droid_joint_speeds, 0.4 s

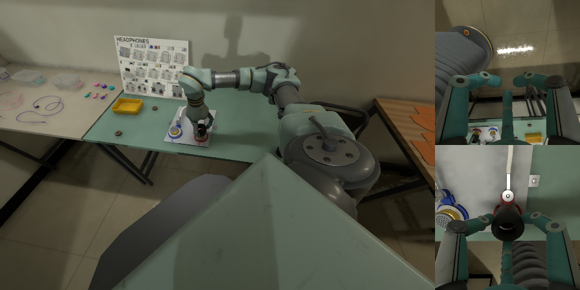R joints 71 52 -77 108 -139 112 8, 465 -279 70, 0 -1 -100, -99 -17 0, 53, tips 0 -34 146, 31 18 147, -30 17 147. L joints 75 80 -60 134 -127 128 73, 314 370 200, 0 0 -100, 42 91 0, 22, tips 0 19 133, 17 -10 132, -17 -9 133. Torso joints 358. Base. Head -41 55. Camera 79 -47 581, 42 -37 -82, -66 -75 0

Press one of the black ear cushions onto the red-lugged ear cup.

[-0.05, -0.01, -0.01, -0.02, -0.02, -0.05, 0.02, 0.73, 0.000, 0.000, 0.000, 0.000, 0.000, 0.000, 0.000, 0.000, 0.000, 0.00, 0.00, 0.00, 0.00, 0.00, 0.00, 0.00, 0.84, 0.000, 0.000, 0.000, 0.000, 0.000, 0.000, 0.000, 0.000, 0.000, 0.000, 0.000, 0.000, 0.000, 0.00, 0.00]
